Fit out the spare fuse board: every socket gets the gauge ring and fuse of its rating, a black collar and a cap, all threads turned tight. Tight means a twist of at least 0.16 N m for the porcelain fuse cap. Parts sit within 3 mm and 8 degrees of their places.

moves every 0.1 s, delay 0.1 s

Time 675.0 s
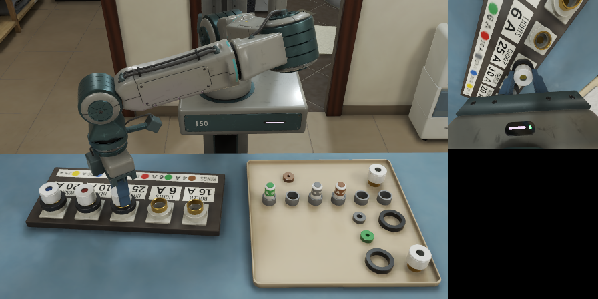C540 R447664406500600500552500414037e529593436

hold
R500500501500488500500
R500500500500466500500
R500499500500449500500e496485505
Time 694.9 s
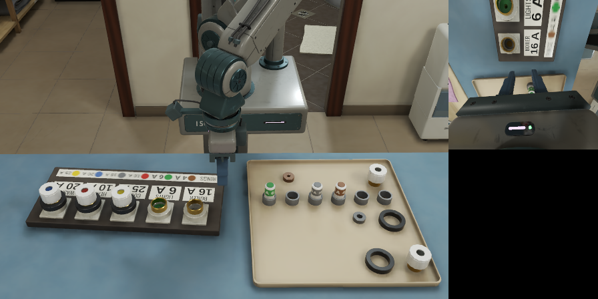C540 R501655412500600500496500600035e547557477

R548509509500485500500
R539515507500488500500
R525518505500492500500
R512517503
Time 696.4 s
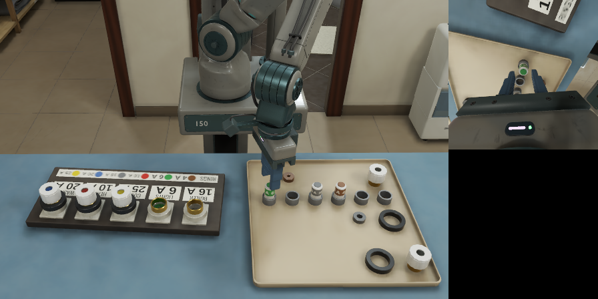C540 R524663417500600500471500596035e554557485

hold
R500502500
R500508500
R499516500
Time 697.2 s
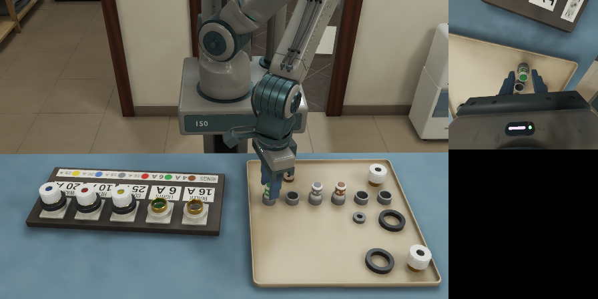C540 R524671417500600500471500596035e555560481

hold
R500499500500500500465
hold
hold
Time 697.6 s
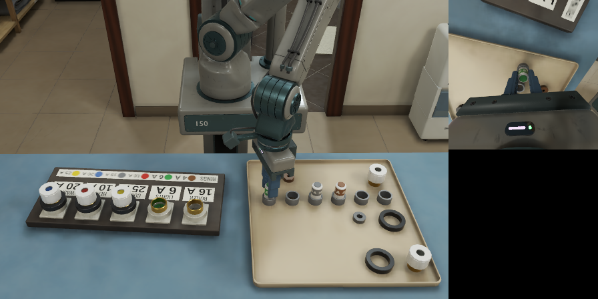C540 R524671417500600500471500596021e555560481

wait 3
R499492500
R499482500e499494509
R498468500500497500500e495488515
R495459499500493500500e489484518
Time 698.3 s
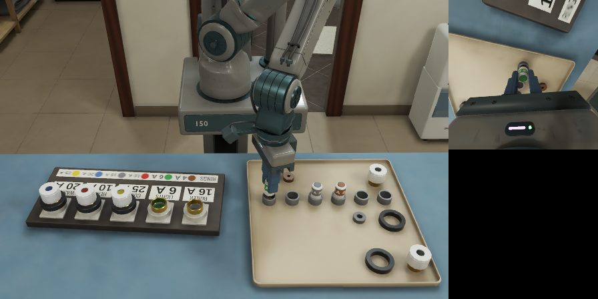C540 R523666417500600500471500596021e554559483

R487453497500490500500
R477454496500487500500
R466462494501486500500
R457472492501485500500
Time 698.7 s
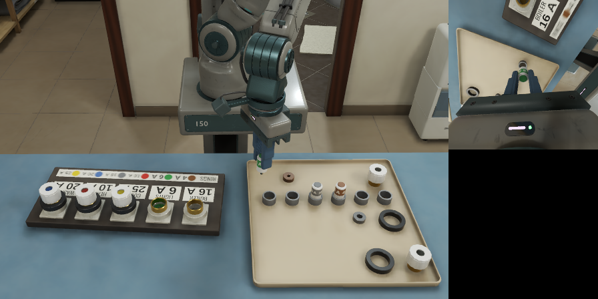C540 R517648416500600500456501590021e547551489

R451484489500485500500e475493484
R448493489500485501500
R447498490500485501500
R446499489500485501500
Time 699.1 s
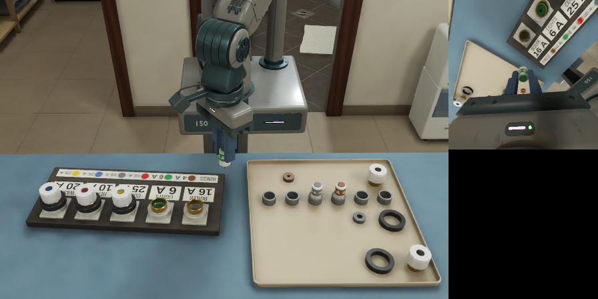C540 R497642411500600501438500579021e537548484

R446500489499485500500
R448502489499485500500e476506474
R452504491500485501500
R458507492500486501500
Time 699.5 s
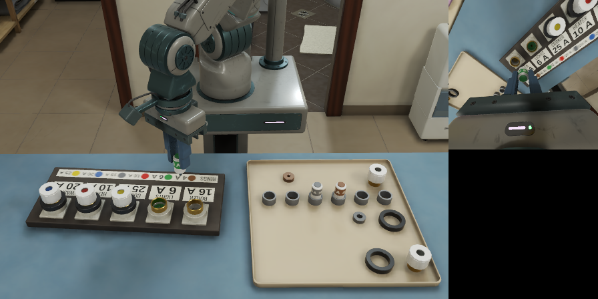C540 R476642407501600500423500564021e525549473

R473512494500489500500
R486516497499492500500
R497516499500495501500
R500513501
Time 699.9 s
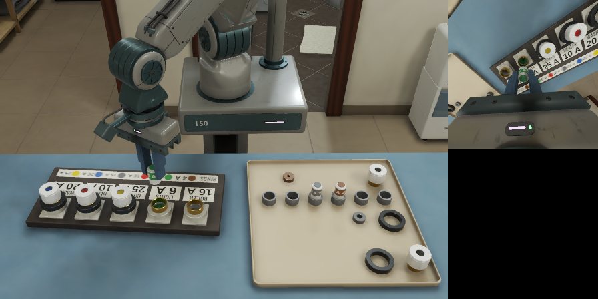C540 R466648405500600500414500552021e519552466

R500507500
hold
hold
R500500500
R500501500
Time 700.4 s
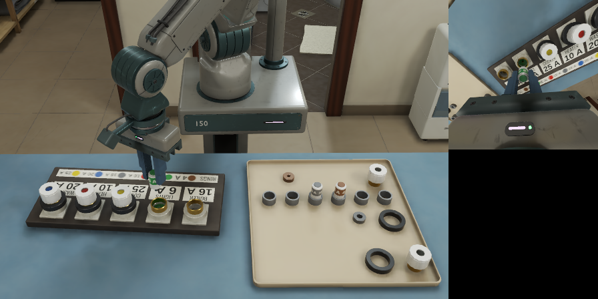C540 R466650405500600501414499551021e519553464

R500507500
R501514500
R501520500
R501522500499500500500
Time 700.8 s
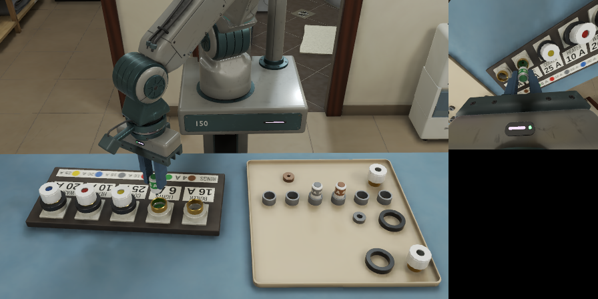C540 R466654405500600501414499551021e519554463

R500520500
R500516500e501507492
R500513501
R500511500
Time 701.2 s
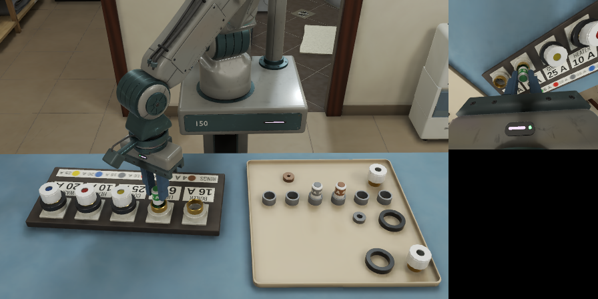C540 R466662405500600500414500551021e518556460

R499506500
hold
hold
hold
R501502500
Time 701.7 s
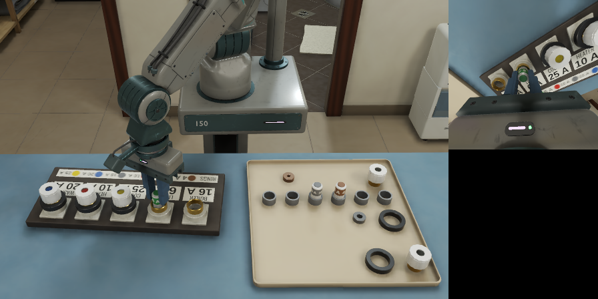C540 R466664405500600500414500551021e518557458

R501504500500500500511
R501504500
hold
hold
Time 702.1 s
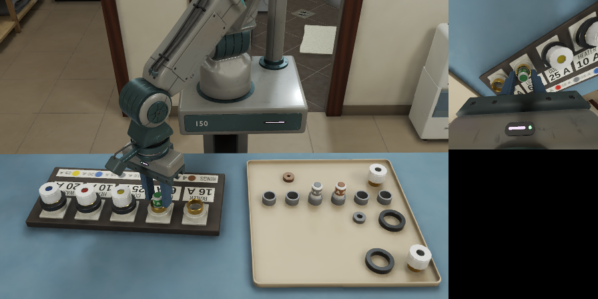C540 R467665405500600500414500551032e519558458

R500498501
R500490501
R502482500500499499532
R512477496500497499500
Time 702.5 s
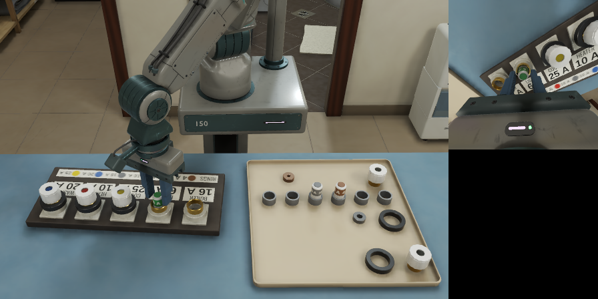C540 R467663405500600500414500551032e519557458

R524477493500494500500
R540483489500489501500e519494514
R551490486500486500500e522498512
R556496484501484500500
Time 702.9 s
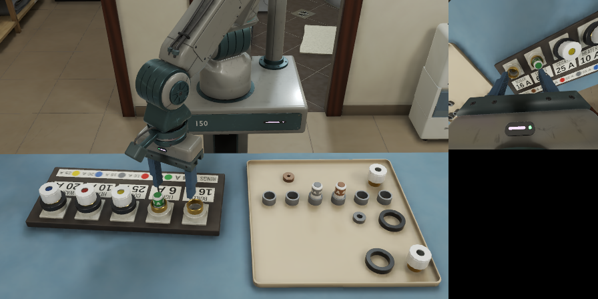C540 R478655402500600499409500541064e522553464

R556498483501484500500
R556499484500484500500
R557500484500485500500
R557500484500485500500e520507502
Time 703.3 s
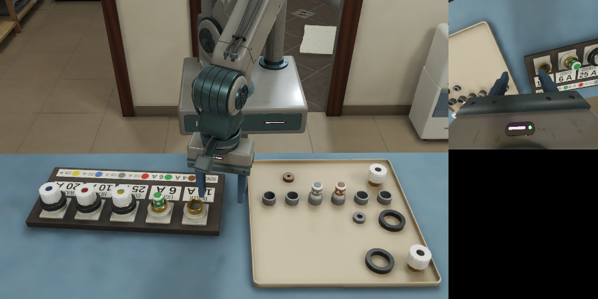C540 R501654395500600500402500520064e530554468

R557500484500484500500e520509500
R557500484500484499500e519510499
R556500484500484499500
R556500483499485500500
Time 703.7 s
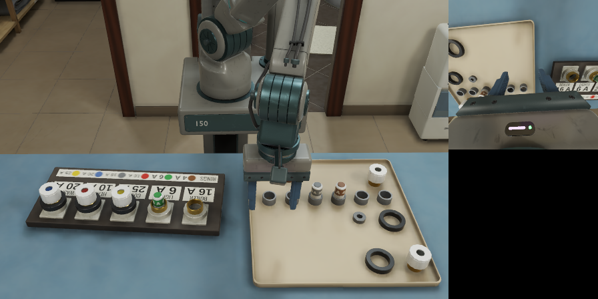C540 R525654389500600501400500498064e538558468

R556500484499485500500
R557500484500484500500
R556500484500484500500
R556502483500484500500e518523490
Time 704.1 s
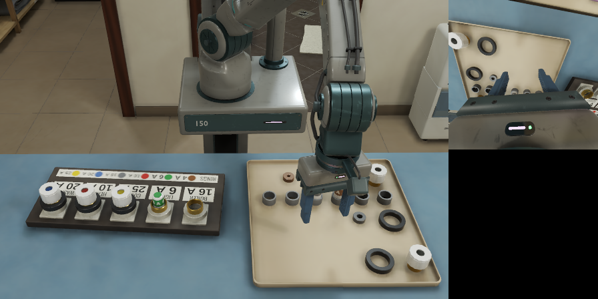C540 R548654383499600500403500475064e545563466

R555505484500485499500e518526488
R548513486500488499500
R537519489500491499500
R521520494499495500500
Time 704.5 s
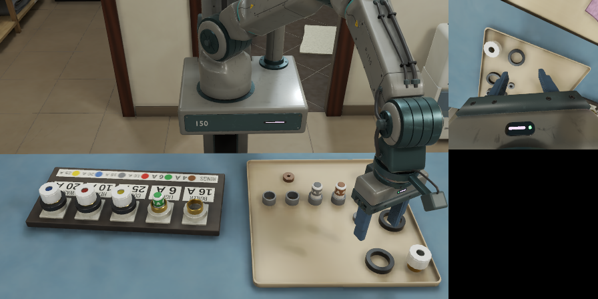C540 R569658377500600501409500458064e552573461

R508517498
R501510500
hold
hold
